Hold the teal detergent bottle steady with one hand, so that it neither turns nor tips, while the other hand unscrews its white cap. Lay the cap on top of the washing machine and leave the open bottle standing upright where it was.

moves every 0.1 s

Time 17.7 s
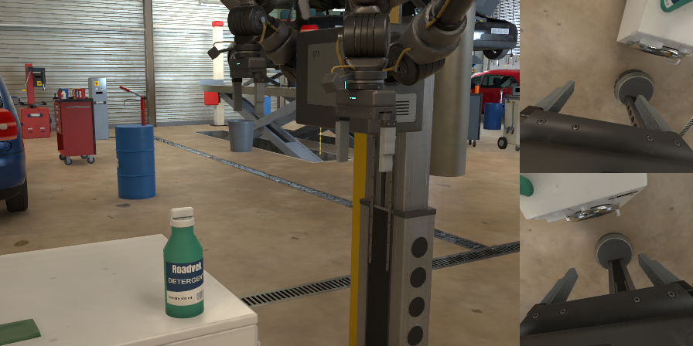C510 R493520594500600500455500589110e471427650 L545536488500600500454500589110e600439497

R500500500500500500460
R497501499500508500460 L503504499498501503500
R492502497500521500460 L509511498496504508500
R489503494500532500463 L512519498495506512500
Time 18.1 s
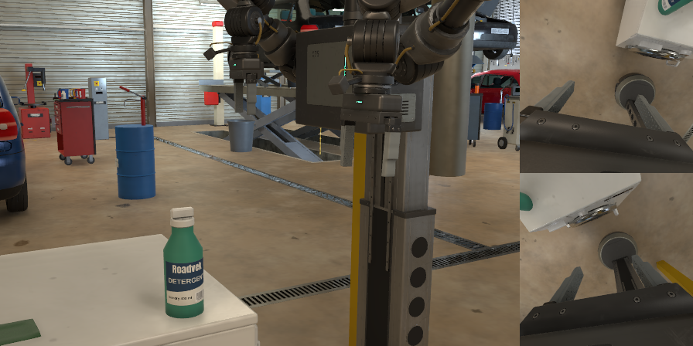C510 R490520594500600500473500596081e470428650 L547539488493600496458500591110e606442496

R487503493500539500500 L513525497494507515500
R486504492500542500500 L509528497493507517500e552548497
R484505492500545500500 L500531499493508518500e542538502
R482505492500547501500 L490532501493508518500e528523504
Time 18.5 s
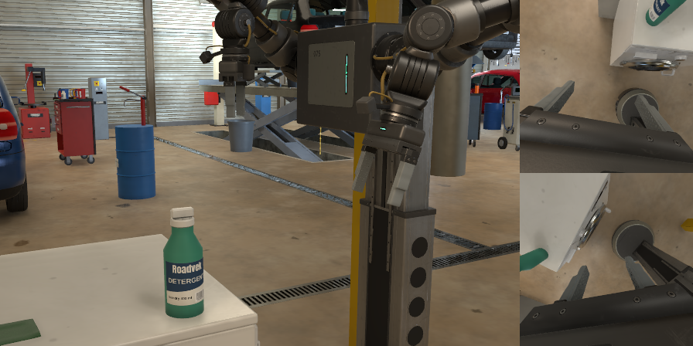C510 R485522590500600500535500594066e467433648 L549551487467594489468500595110e627460494

R480506492500551500500 L480531502494509520500e518522502
R479506491500553500500 L472527502494509521500
R480507491500553500500e497508495 L466523501495509522500
R482507490500553501500e500506495 L463519501496509522500
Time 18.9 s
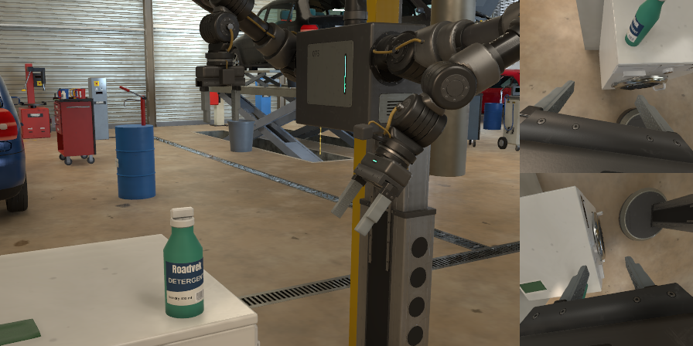C510 R476525586501600500591499542066e465439646 L537563488440579489481499598110e632471494

R481506491500554501500e498509494 L461515502496509523500
R481507491500553500500e499507494 L461511504497509523500
R480508492500554500500e499509493 L460510505497509523500
R481508492500553501500e500508493 L459508505498509523500
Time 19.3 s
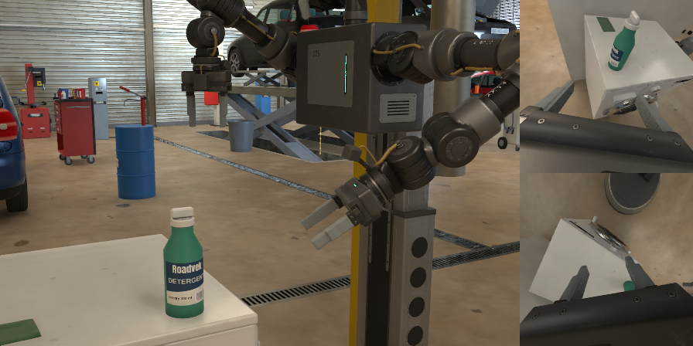C510 R468528582501600500594499466066e464442643 L520568489417555496495500600110e629489491

R481508491500553501500e499510493 L460508505499509522500
R481508490500553501500e501509492 L461508505500508520500
R482509491500554500500e500511492 L461510504500505513500
R482509491500554500500e500512492 L461510504
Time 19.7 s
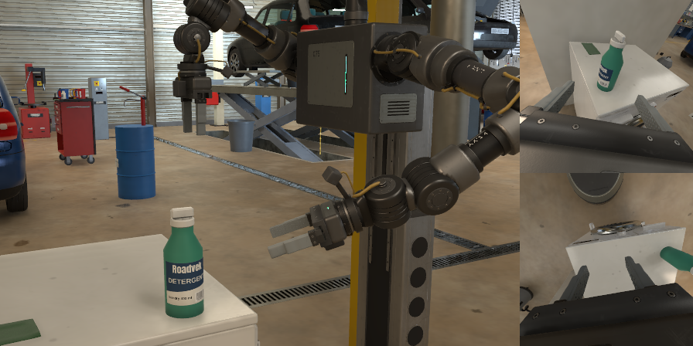C510 R460531578500600500542500409066e464446639 L503571491406534504505500600110e622510491

R481509492500554500500e500513491 L462510505500500501500
R482510493500552501500e501512491 L463511505
R484510493500547501500e502511491 L466510505
R487509494500540500500e501511492 L472509504
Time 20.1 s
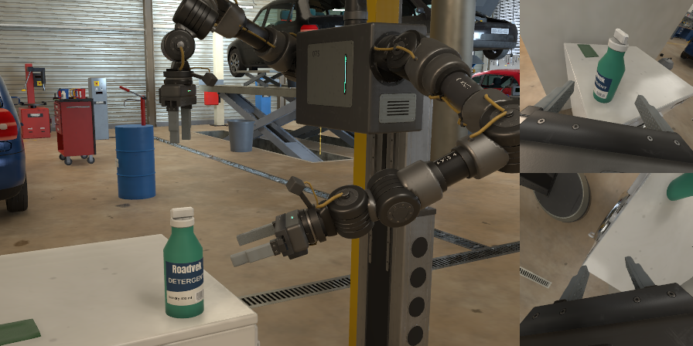C510 R453536575500600500471500404066e465452635 L488576493406534504505500600110e611524492

R491506495500531500500 L479507503
R494504497500523501500 L485505502
R497503499500513501500 L492502502
hold
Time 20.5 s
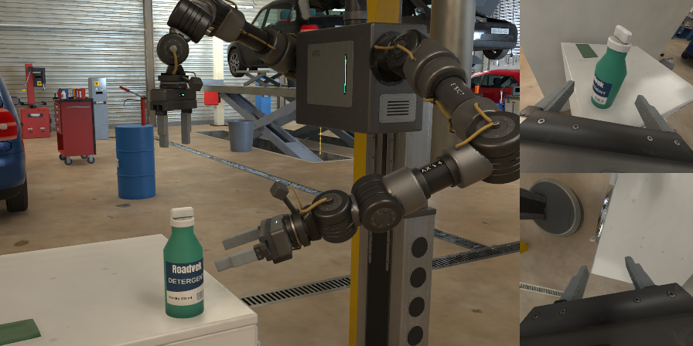C510 R451537573500600500446500416066e465455633 L482578494406534504504500600110e605528493

hold
R500499500 L500500500
L500500500
hold
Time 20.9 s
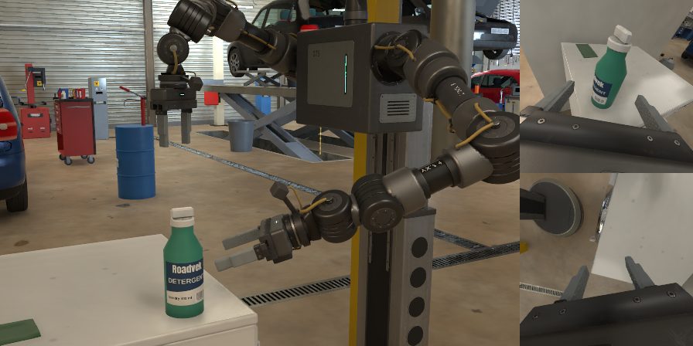C510 R451537573500600500446500416066e465455633 L482578494406534504504500600110e605528493

L499500501
L490505502
L478510504
L468513505
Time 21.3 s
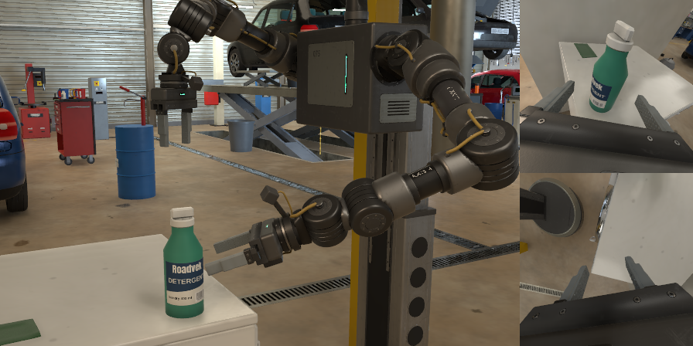C510 R451537573500600500446500416066e465455633 L478580495406534504504500600110e601532494

L464514504
L465514504
L470512503
L477508502
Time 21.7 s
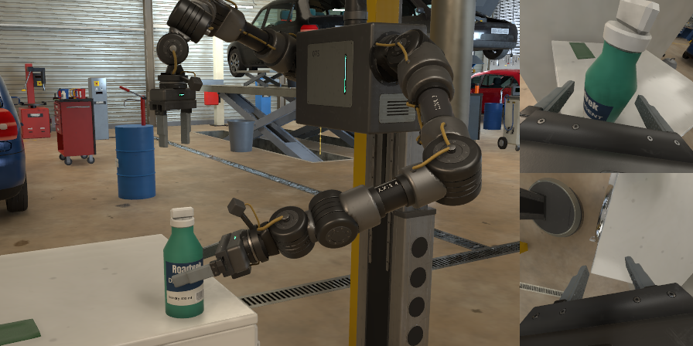C510 R450537573500600500446500416066e465455633 L462586496406534504505500600110e588539498

L483505501
L491503501
L496501500
hold
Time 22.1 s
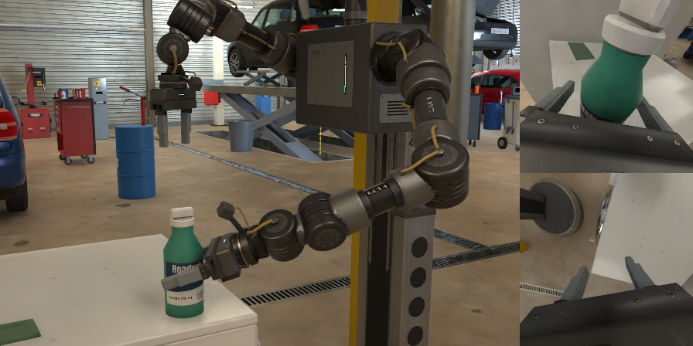C510 R450537573500600500446500416066e465455633 L458587496406534504504500600110e583541500

hold
L501500500500500500460
L501500500500500500460
L500500500500500500460
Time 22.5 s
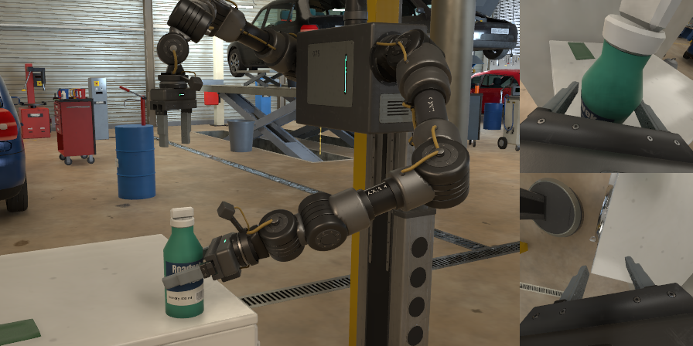C510 R450537573500600500446500416066e465455633 L459587496406534504504500600088e583541500

L500499500500500500460
L500499501500500500460
L500500500500500500490
L500499501500500500490
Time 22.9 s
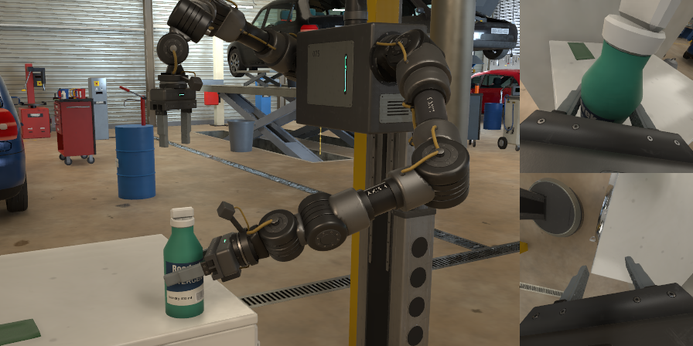C510 R450537573500600500446500416066e465455633 L459587496406534504504500600070e583541500

L500495503500500500490
L499490506
L497485516
L495483529
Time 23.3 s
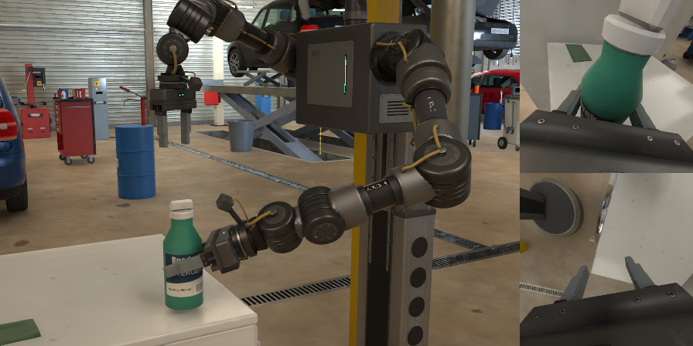C510 R450537573500600500446500416066e465455633 L458584501406534504504500600070e583541499

L493485543e496504503
L491488552e492508506
Re500497502 L490491557e488514511
L490494558e485517515
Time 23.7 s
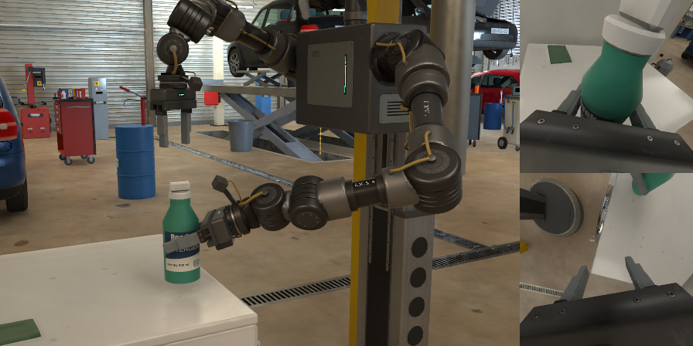C510 R450537573500600500446500416066e465455633 L454580522406534504504500600070e581544502

L490496557
L490497557
L490499558
L490499557
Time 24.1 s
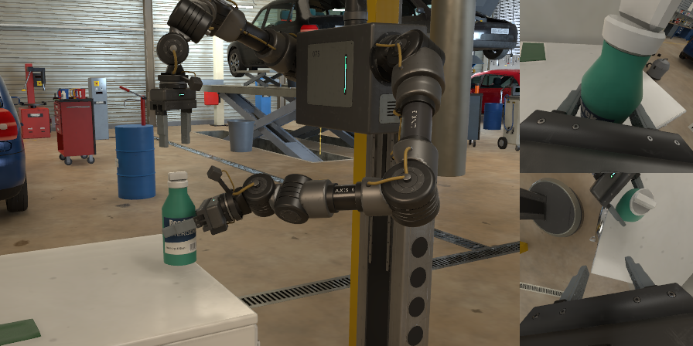C510 R450537573500600500446500416066e465455633 L449579546406534504504500600070e573553511

L490500557e478521530
L491500557e477519532
L492501549e481517531
L494501538e485513527
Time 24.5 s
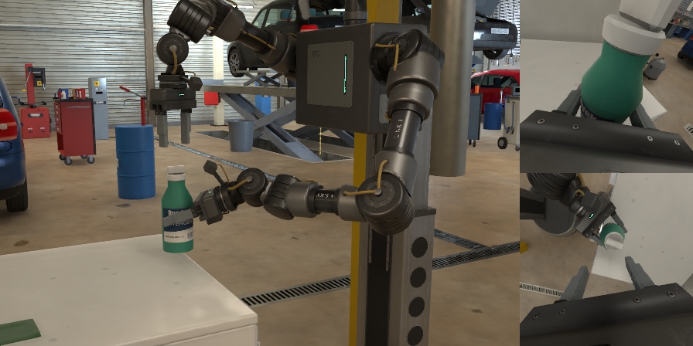C510 R450537574500600500446500416066e465455633 L445580568406534504504500600070e564562525

L496500525e490509518
L498499517e493505512
L500500508
hold
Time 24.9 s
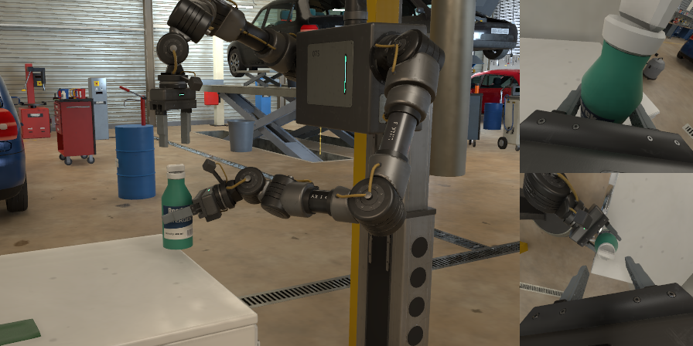C510 R450537573500600500446500416066e465455633 L444580574406534504504500600070e561564530

hold
hold
R501509501
R501519501
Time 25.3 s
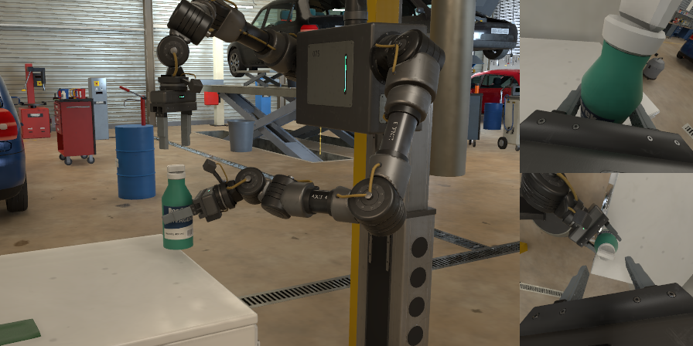C510 R451540574500600500446500416066e465456633 L444580574406534504504500600070e561564530

R501526500
R499527500
R500527500
R501523500
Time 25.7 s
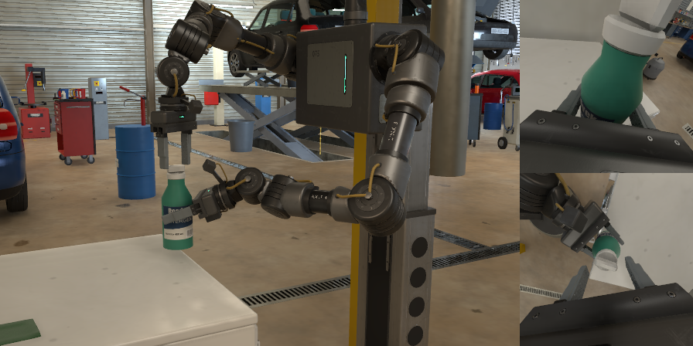C510 R450550573500600500446500416066e463463632 L444580574406534504504500600070e561564530

R501517501
R501512501
R500506501
R500502500
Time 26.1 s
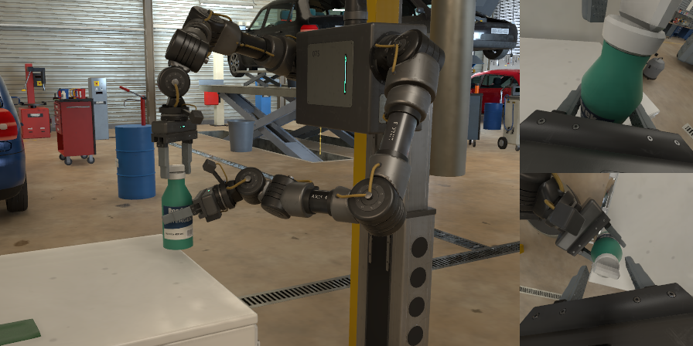C510 R450555574500600500446500416066e462467632 L444580574406534504504500600070e561564530

hold
hold
hold
hold
R500500501500500500460
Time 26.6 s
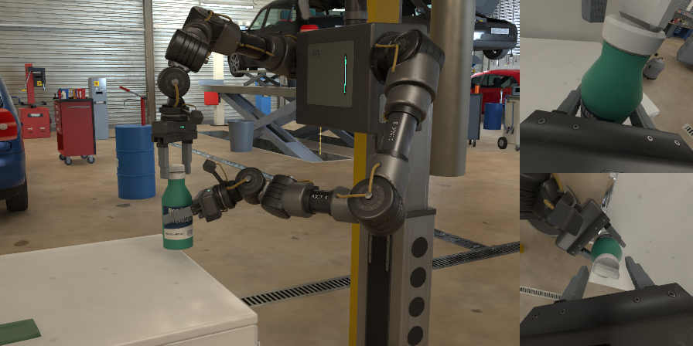C510 R450556573500600500446500416066e462467632 L444580574406534504504500600070e561564530

R500500501500500500460
R501500500500500500460
R501499500499500500460
R501499500500500500460
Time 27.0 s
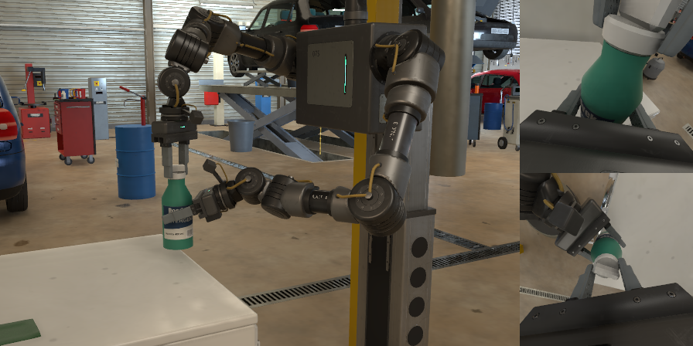C510 R450556573500600500446500416042e461467632 L444580574406534504504500600070e561564530

R500499500500500500490 L500499501
R500500500500497500490e501496501
R500500500500490500490
R501499501500480500500
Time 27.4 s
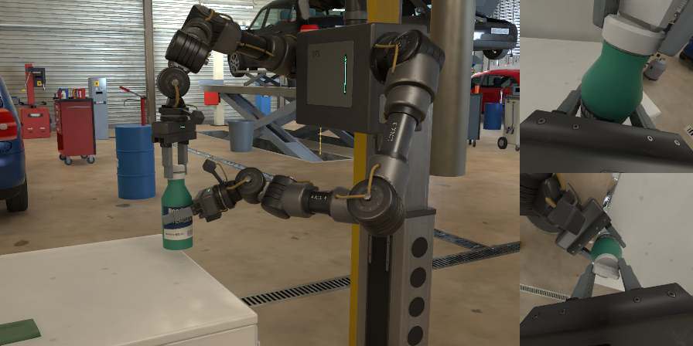C510 R450556573500600500453500412042e462466632 L444580573406534502502500600070e561565531

R501499501500469500500 L501498502500503500500
R501499500500459500500
R501499500500450500500
R501499500500445500500e503493500
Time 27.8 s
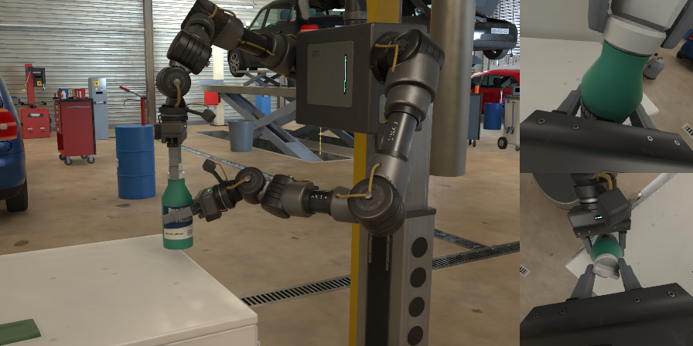C510 R450555573500600500513500401042e464462631 L444580574406534505505500600070e561564530

R501499500500445500500e501497501
R500499501500444500500e500499501 L500499500
R500499501500444500500e500499500
R500500501500444500500e499501500
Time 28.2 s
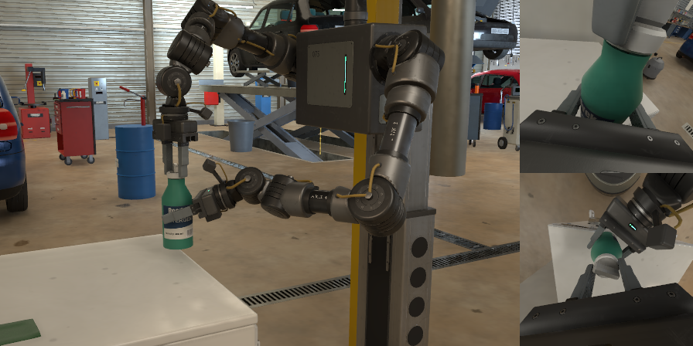C510 R450555573500600500581500441042e464462631 L444580574406534505505500600070e561564530

R501500500500444500500e500500500
R501500501500444500500e500500499
R500499501501445500500e501500499
R500499501501445500500e501500499
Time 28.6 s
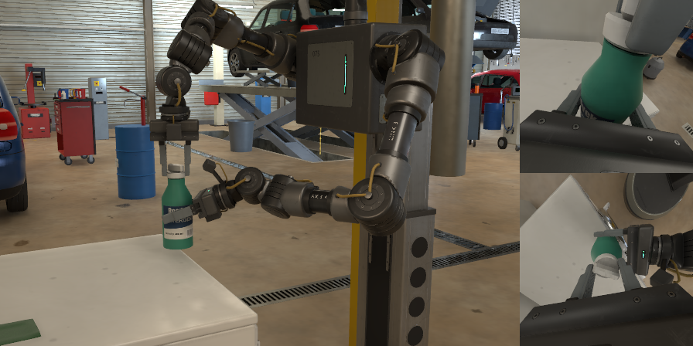C510 R450555573500600499600500509042e464462631 L444580574406534505505500600070e561564530

R500500501500444500500e501499499
R500499501500444500500e501499499
R500499501500444500500e501499499
R500499501501449500500
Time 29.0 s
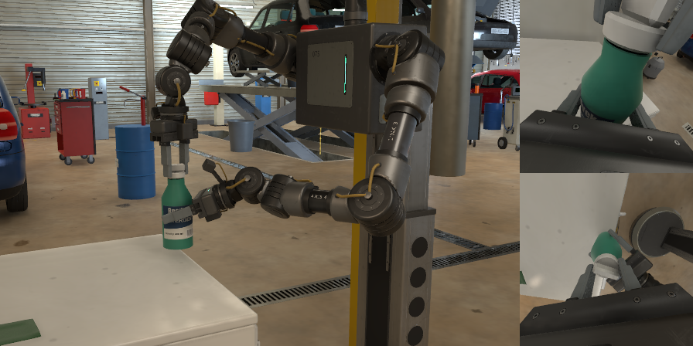C510 R450555573501600499554500584042e464461632 L444580574406535505505500600070e561564530

R500498501501458501500
R501497500500471501500
R501497500500487500500
hold
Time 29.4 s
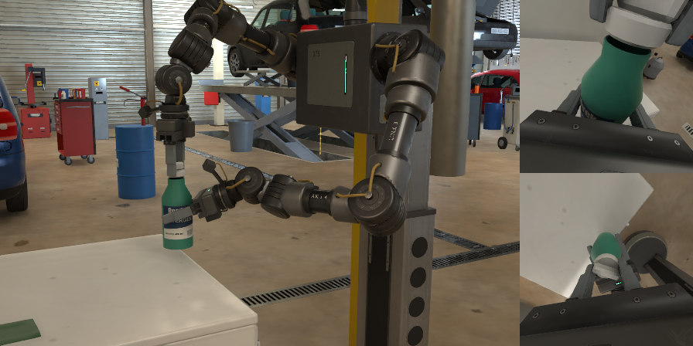C510 R450554573500600500523500597042e466458631 L444580574406534505505500600070e561564530

R500500500500500500500
hold
R500495501e497500503 L500499500500499500500
R498486503e497494506
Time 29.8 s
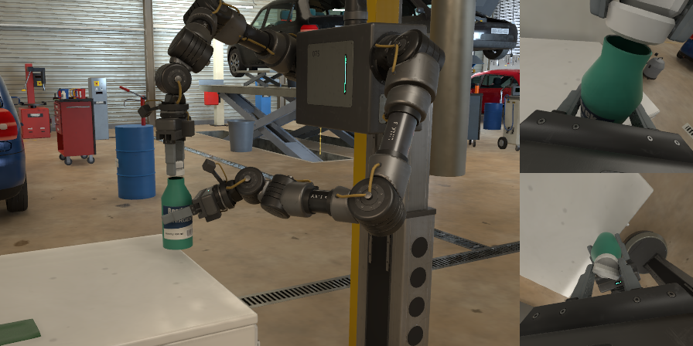C510 R450553573500600500523500597042e466458631 L444580574406534504504500600070e561564530

R490483509e497489509 L501499498
R481486515 L502499493
R474496520 L504498482
R471509522 L506497470
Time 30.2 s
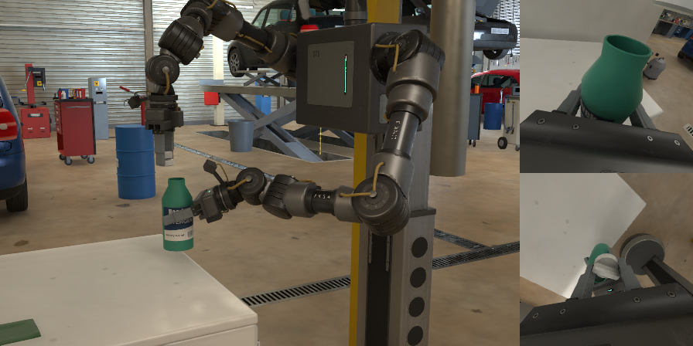C510 R442549580500600500523500597042e463455636 L445580569406534504504500600070e562563528

R471522522 L507497459
R473531520 L508497451e518481467
R477536517 L510498447e519478466
R480540515 L511499446e520477469
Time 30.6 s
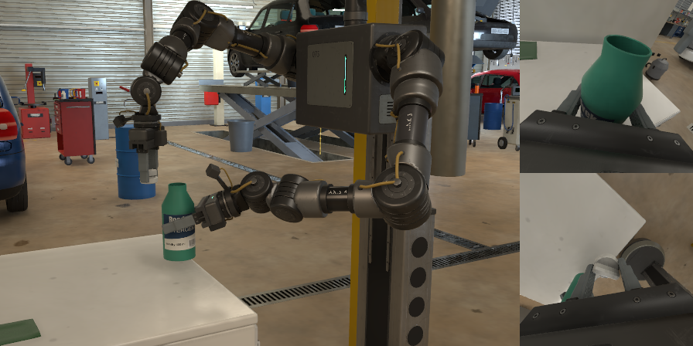C510 R432561587500600500523500597042e456463640 L448579551406534504504500600070e570556515

R484542512 L510499447
R487544511 L510498446
R490545509 L510500446
R492545506 L510502447
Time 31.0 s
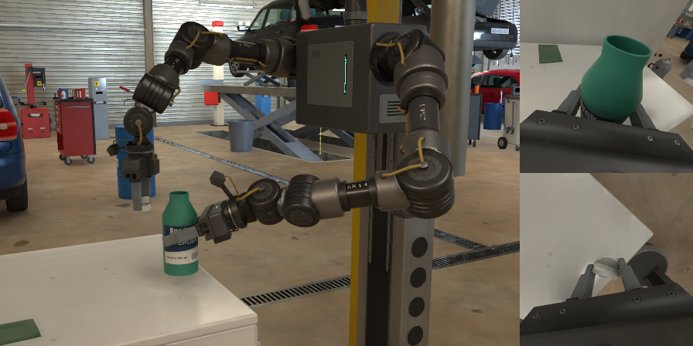C510 R425582592500600500523500597042e453477640 L453579525406534504504500600070e578547505

R494544504 L510504446
R496539503 L510505447e511483486
R498532502 L509506452
R499526501 L508508459
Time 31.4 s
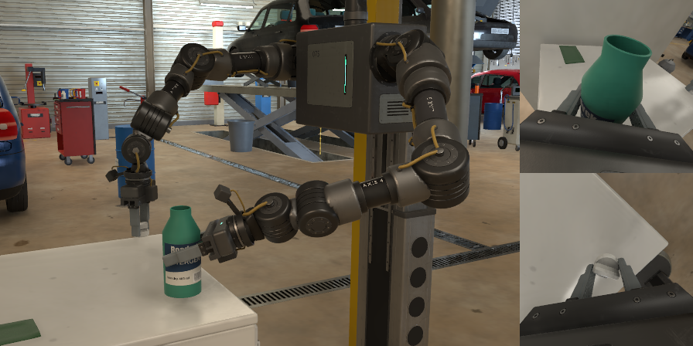C510 R424598593500600500523500597042e454491638 L457582504406534504504500600070e583541500

R500520501 L507510471
R500516502 L505511480
R500511501 L502510490
R500508501 L501507496
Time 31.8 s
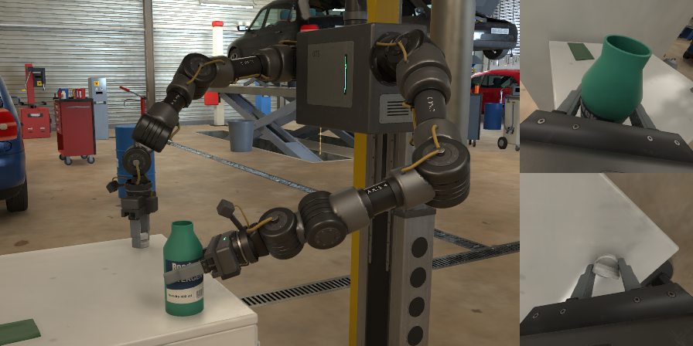C510 R424604593500600500523500597042e455498637 L458587496406534504504500600070e583541499

R500504500 L501504499
hold
hold
hold
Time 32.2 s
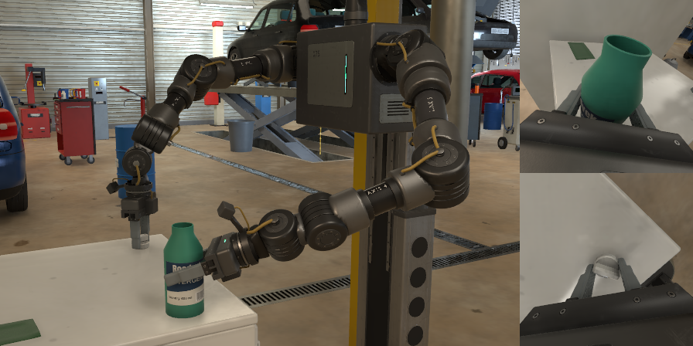C510 R423604593500600500523500597042e456499637 L459587496406534504504500600070e583541500

R500500500 L500500500
hold
hold
hold
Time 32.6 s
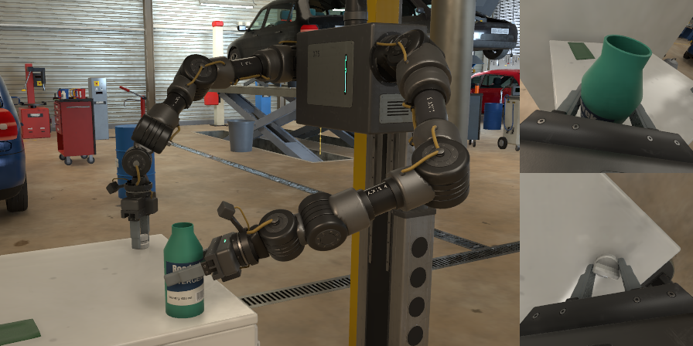C510 R423604593500600500523500597042e456498637 L459587496406534504504500600070e583541500

R500500500500500500518 L500500500500500500530
hold
hold
hold
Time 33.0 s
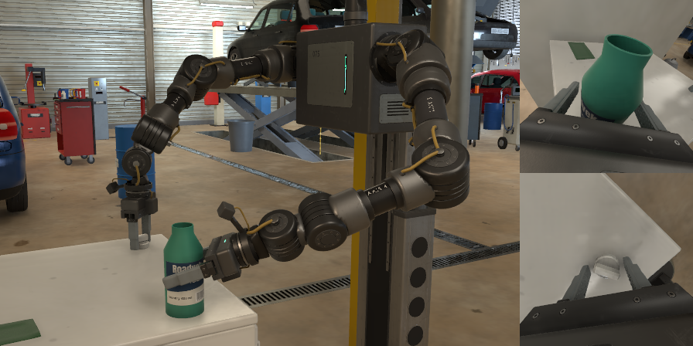C510 R423604593500600500523500597060e456499637 L459588496406534504504500600094e583541500

hold
hold
hold
R500493500 L507498500
R500483501 L517494499
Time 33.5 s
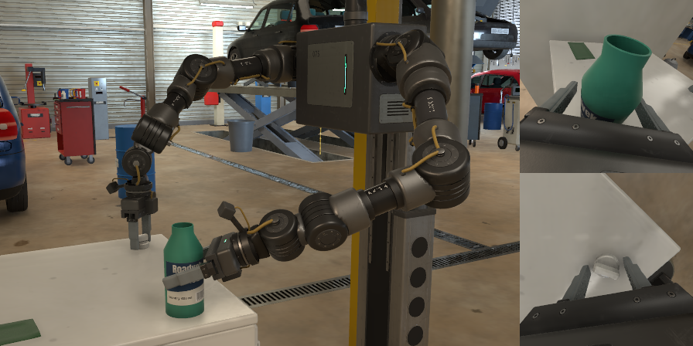C510 R423604593500600500523500597060e456498637 L460587496406534504504500600100e584541500

R500469501 L529489499
R501459501 L539485499
R501453501 L544484499
R501453500 L544484498
